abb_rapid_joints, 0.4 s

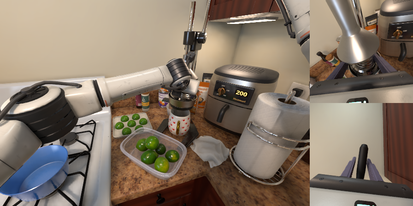R joints 108 14 -34 38 -129 30 5, 777 -198 1610, 91 27 31, 32 -94 -14, 44. L joints 98 -5 -87 59 -128 60 48, 704 -127 1139, 79 -25 -57, -38 -92 -13, 95. Torso joints 382. Base. Head 0 29. Camera 161 0 1378, 88 0 -48, 0 -100 0
T_ROB_R: MoveAbsJ [108.1,13.5,-34.5,38.1,-128.5,30.4,4.7], vmax, fine, tool0;
T_ROB_R: g_MoveTo 43.7;
T_ROB_L: MoveAbsJ [98.4,-4.5,-87.3,59.1,-127.8,59.9,47.8], vmax, fine, tool0;
T_ROB_L: g_MoveTo 94.9;
Set_torso [381.9];
Set_base [0.0,0.0,0.0];
Set_head [-0.3,28.5];

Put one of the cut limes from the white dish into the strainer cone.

T_ROB_L: MoveAbsJ [98.4,-4.5,-87.2,59.4,-127.8,60.0,47.9], vmax, fine, tool0;
T_ROB_L: g_MoveTo 109.9;
Set_base [-0.2,0.0,0.0];
